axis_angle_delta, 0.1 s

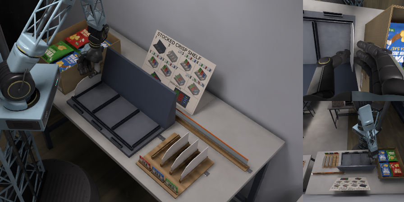R 273 380 113, -27 -9 -96, -71 69 13, 16, tips 0 -21 175, 30 18 178, 0 18 178, -30 18 178. Base. Camera 671 -1133 1472, -3 70 -72, 100 4 0

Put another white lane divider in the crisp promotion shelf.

position: 2.0 -1.8 2.1; rotation: -1.00 0.01 -0.05 0.5; gripper: 1.7; thumb: 0.0 0.0 0.0; index: 0.0 0.2 0.0; middle: 0.0 0.2 0.0; ring: 0.0 0.2 0.0
